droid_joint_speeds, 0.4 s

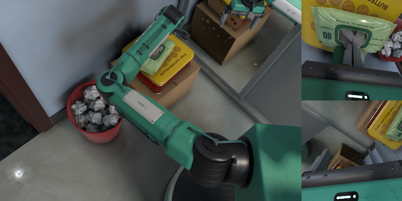R joints 92 0 -75 66 -94 104 -114, 637 93 701, 0 0 -100, 0 100 0, 110. L joints 63 48 -64 87 60 -95 95, 666 385 497, 10 18 -98, -88 47 -1, 2. Torso joints 241. Camera -115 460 1518, 43 -5 -90, 5 -99 9

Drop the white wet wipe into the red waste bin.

[0.00, 0.00, 0.00, 0.00, 0.00, 0.00, 0.00, 0.00, 0.21, 0.02, 0.03, 0.10, 0.12, -0.24, 0.03, 1.00, 0.001]
